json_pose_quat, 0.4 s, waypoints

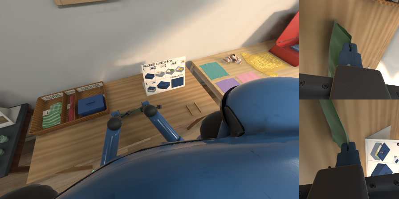R 463 -116 878, 61 0 -79, 79 0 61, 2. L 461 98 878, 62 0 -79, 79 0 62, 2. Base. Camera 95 -24 1597, 49 -18 -85, -35 -94 0
{"right": {"position": [0.463, -0.116, 0.878], "rotation": [0.229, 0.667, 0.671, 0.229], "gripper": 0.002}, "left": {"position": [0.461, 0.098, 0.878], "rotation": [0.231, 0.667, 0.670, 0.231], "gripper": 0.002}, "base": [0.000, 0.000, 0.000]}

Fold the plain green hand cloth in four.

{"right": {"position": [0.447, -0.116, 0.874], "rotation": [0.229, 0.667, 0.671, 0.230], "gripper": 0.000}, "left": {"position": [0.445, 0.098, 0.874], "gripper": 0.000}}
